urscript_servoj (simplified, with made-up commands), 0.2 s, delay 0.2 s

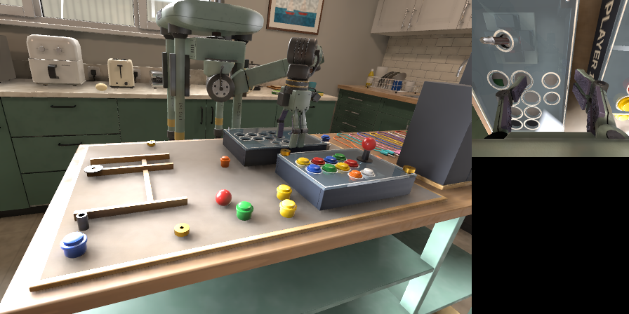R joints -76 108 77 119 67 93 -134, 615 90 78, -1 0 -100, 100 -2 -1, 83. Torso joints 607. Base. Camera 1235 -357 305, -85 38 -38, 38 92 8
servoj([-1.3311, 1.8856, 1.3377, 2.0708, 1.1760, 1.6170, -2.3381])
rq_move(78)
set_torso([0.607])
set_base([0.000, 0.000, 0.0000])

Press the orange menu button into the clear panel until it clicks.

servoj([-1.3354, 1.8940, 1.3204, 2.0667, 1.1627, 1.6236, -2.3357])
